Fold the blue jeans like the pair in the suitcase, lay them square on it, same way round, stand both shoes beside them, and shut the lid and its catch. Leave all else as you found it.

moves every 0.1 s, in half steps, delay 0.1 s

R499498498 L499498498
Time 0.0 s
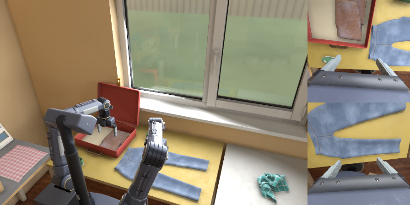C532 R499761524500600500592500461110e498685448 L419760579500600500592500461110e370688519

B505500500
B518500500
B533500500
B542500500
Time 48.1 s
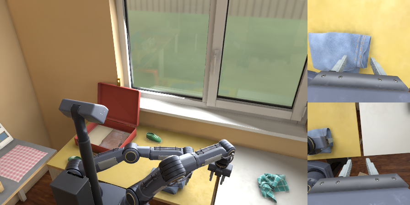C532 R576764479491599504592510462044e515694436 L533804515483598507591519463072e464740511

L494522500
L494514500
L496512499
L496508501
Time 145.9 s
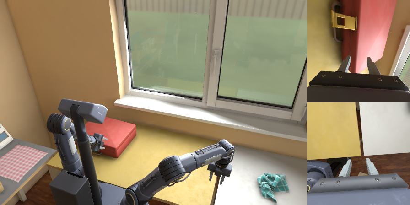C532 R576764479491599504592510462044e516694436 L411784582531569565529428563050e383680499

hold
hold
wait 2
L500500500
hold
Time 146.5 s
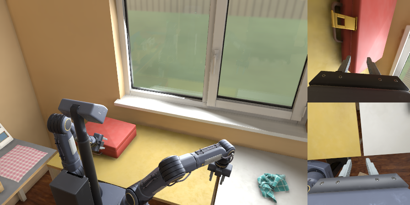C532 R576764479491599504592510462044e516694436 L411784582530569566529428563050e383680499

hold
hold
L489492498496500501492
L480484497494500502479
L477484495494500502500
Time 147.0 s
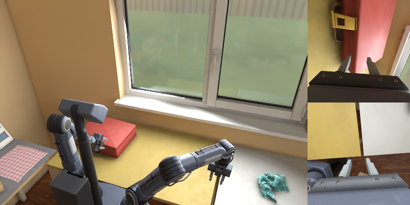C532 R576764479491599504592510462044e516694436 L411783582530570565530429563050e380680498

L480490498496500501500
L483492500496500501500
L482492498497500503487
L478492499497500503500
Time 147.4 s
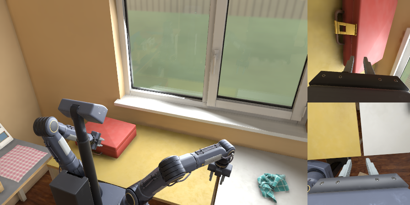C532 R576764479491599504592510462044e516694436 L407781582529573562531431566029e366682496

L473492501494500502500
L471494502492500503484
L465496504491500505500
L458498506491498505500
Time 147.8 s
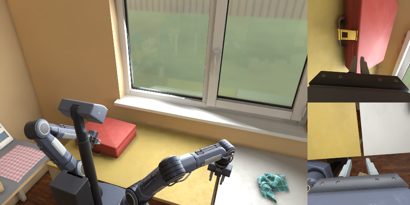C532 R576764479491599504592510462044e516694436 L402780582528576559532435569002e355685495

L458504506491500503500
L458510506491500503500
L458514508493500505500
L461514509
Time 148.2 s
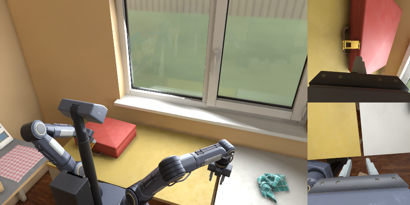C532 R576764479491599504592510462044e516694436 L393780583526581553534441573000e351687495

L468514507498500501500
L472514506
L480510505
hold
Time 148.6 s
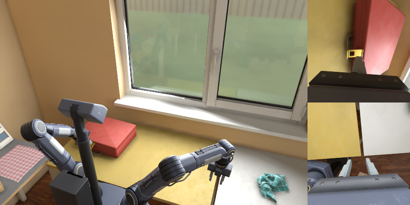C532 R576764479491599504592510462044e516694436 L386784585525582552535443574000e350687497

L497500499
hold
hold
hold
L503506501
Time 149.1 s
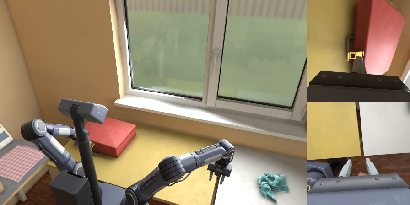C532 R576764479491600504592510462044e516694436 L385784585525582552535443574000e350687497

L506514504
L505526502
L501530502
L500526500502500499500
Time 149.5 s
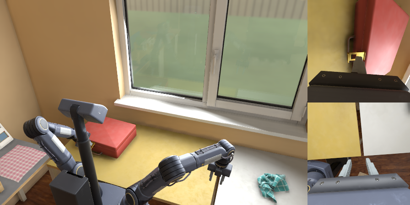C532 R576764479491600504592510462044e516694436 L386788585524582552535443574000e352686501

L500520500504500499500
L503518503505500496500
L502516506
L500512506504500499500
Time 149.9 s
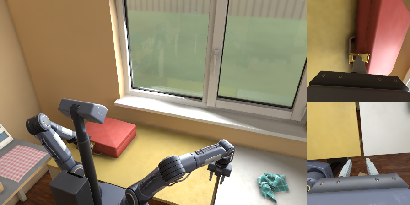C532 R576764479491599504592510462044e516694436 L387793586526580554534440573000e352686507

L499510504504500499500
L502508506504500499500
L502508506504500499500
L500506506506500498500
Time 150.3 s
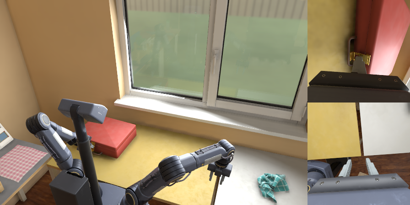C532 R576764479491599504592510462044e516694436 L387795587526578556533438571000e350687511

L500506506
L502504506502500499500
L501502504
L501502502
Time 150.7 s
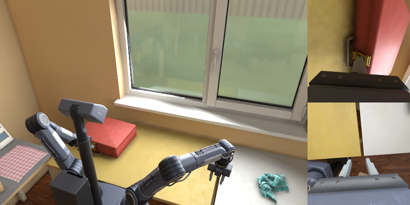C532 R576764479491600504592510462044e516694436 L388796589527577558533436569000e348689514

hold
hold
hold
L498498501
L499498503
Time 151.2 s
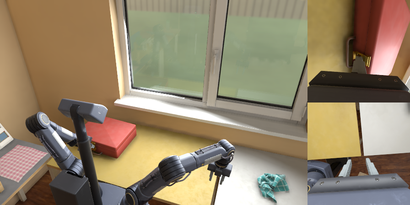C532 R576764479491600504592510462044e516694436 L388797589527577558533436569000e348689515

hold
L501498504
hold
hold
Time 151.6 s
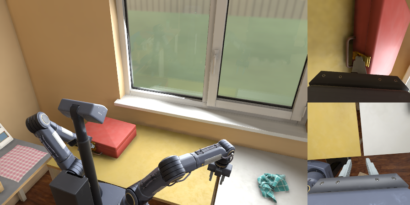C532 R576764479491600504592510462044e516694436 L388797589527577558533436570000e348689515

hold
L497496499500500500500
L495494493498500501500
L495492491496500501500
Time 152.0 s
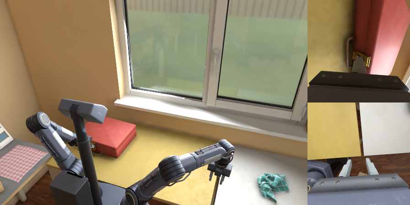C532 R576764479491600504592510462044e516694436 L388796589527577558533436570000e349689514

L495492491496500501500
L495494493496500501500
L497494492494500502500
L497492492494500502500
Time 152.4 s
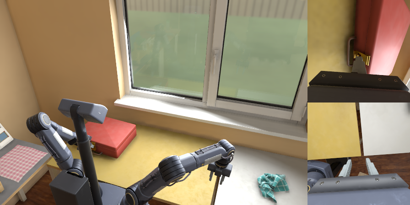C532 R576764479491600504592510462044e516694436 L387795588526579556534439572000e351687511

L495492491494500502500
L497490491492500503516
L495482487487500507500
L493476486486500507500
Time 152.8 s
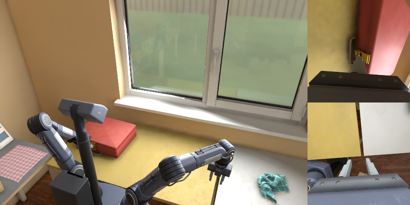C532 R576764479491600504592510462044e516694436 L386793586525582551535443575000e354686508

L490472484484500508538e498500471
L490466482478500510500
L490468484480500509500
hold
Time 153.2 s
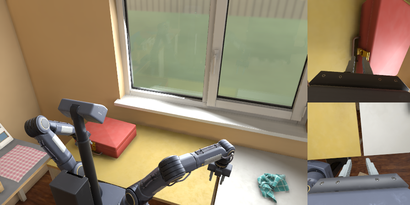C532 R576764479491600504592510462044e516694436 L384787582519590540538456582029e353686502

L499496498
hold
L500500500500500500500
hold
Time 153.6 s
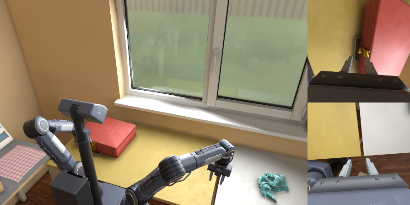C532 R576764479491600504592510462044e516694436 L384785581517592536539461583038e352686500

hold
R497498499500500500511 L501488496496500501509
R497498499500500500522 L501476491491500505522
L502466489487500507500
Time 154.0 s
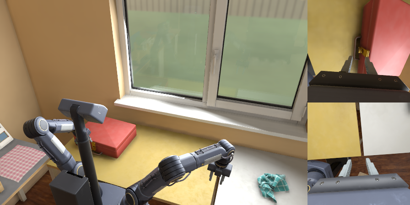C532 R576764479491599504592510462044e515694436 L384783581516593534539463584038e352686500

R500500500500500500533 L504462488487500507529
L505458485486500507500
R500498500500500500516 L505456483484500508515
L505456485483500506500
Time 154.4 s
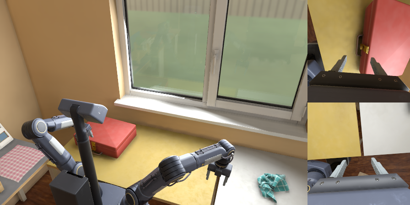C532 R576764479491599504592510462084e516694436 L386775578511597524541474587081e351686498

R497498499500500500511 L505456485483500506514
L505460485486500507500
R499500498500500500510 L505460485486500507508
L504466488487500507500
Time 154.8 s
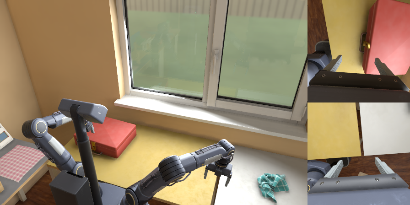C532 R576764479491599504592510462106e516694436 L387765575506599512542486590108e351686499

L503474490491500503500
R498498501 L501484496494500502500
hold
hold
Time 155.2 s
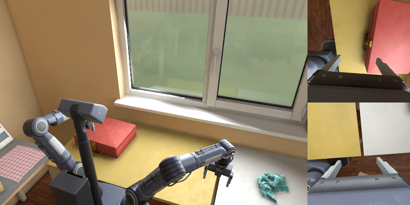C532 R576764479491599504592510462109e516694436 L388760573503600506542493590110e352686501

hold
hold
hold
hold
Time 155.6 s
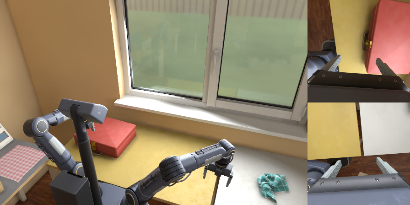C532 R576764479491599504592510462109e516694436 L388761573503600506542493590110e352686501

hold
hold
hold
hold
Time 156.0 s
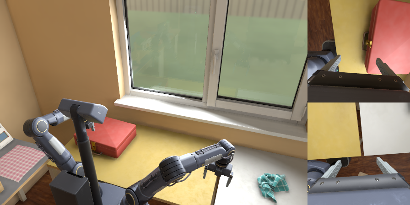C532 R576764479491599504592510462109e516694436 L388761573503600506542493590110e352686501

done
